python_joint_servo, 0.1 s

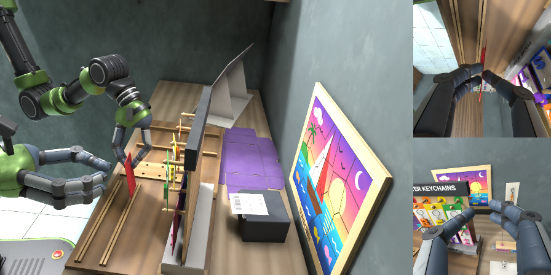R joints 60 5 127 93 -99 45, 481 -460 321, 100 -3 -8, -3 -100 0, 22, tips 0 -20 145, 12 19 147, -12 19 146. L joints -37 20 107 3 -76 -144, 504 -186 152, -6 -49 -87, 98 -21 5, 0, tips 0 8 145, 12 -6 146, -12 -6 146. Torso joints 585. Base. Camera 565 -845 614, 16 85 -50, 99 -13 9
right.servo_j([1.046, 0.087, 2.222, 1.625, -1.720, 0.790])
right.gripper.move(0.022)
right.move_thumb(0.000, -0.020, 0.145)
right.move_index(0.012, 0.019, 0.147)
right.move_middle(-0.012, 0.019, 0.146)
left.servo_j([-0.654, 0.353, 1.859, 0.051, -1.329, -2.505])
left.gripper.move(0.000)
left.move_thumb(0.000, 0.008, 0.145)
left.move_index(0.012, -0.006, 0.146)
left.move_middle(-0.012, -0.006, 0.146)
torso.move(0.585)
base.move(0.000, 0.000, 0.000)

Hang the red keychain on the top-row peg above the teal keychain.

right.move_thumb(0.000, -0.020, 0.146)
left.servo_j([-0.618, 0.452, 1.913, -0.040, -1.470, -2.420])
left.move_thumb(0.000, 0.005, 0.143)
left.move_index(0.012, -0.003, 0.145)
left.move_middle(-0.012, -0.002, 0.144)
